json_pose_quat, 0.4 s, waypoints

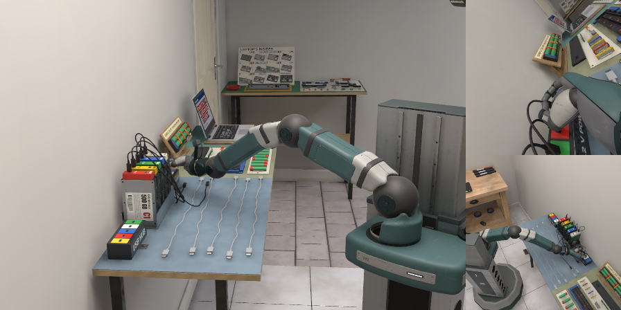R 98 -862 99, 60 -80 -5, -79 -58 -21, 0, tips 14 46 105, 18 59 107, 7 45 64. Base. Camera 1325 566 681, -72 -64 -29, -66 75 -2
{"arm": {"position": [0.098, -0.862, 0.099], "rotation": [0.240, 0.610, -0.389, 0.647], "gripper": 0.000, "thumb": [0.014, 0.046, 0.105], "index": [0.018, 0.059, 0.107], "middle": [0.007, 0.045, 0.064]}, "base": [0.000, 0.000, 0.000]}

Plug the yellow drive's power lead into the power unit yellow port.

{"arm": {"position": [0.099, -0.860, 0.098], "rotation": [0.236, 0.578, -0.394, 0.674], "thumb": [0.022, 0.066, 0.090], "index": [0.023, 0.040, 0.094]}, "base": [0.000, 0.000, 0.001]}
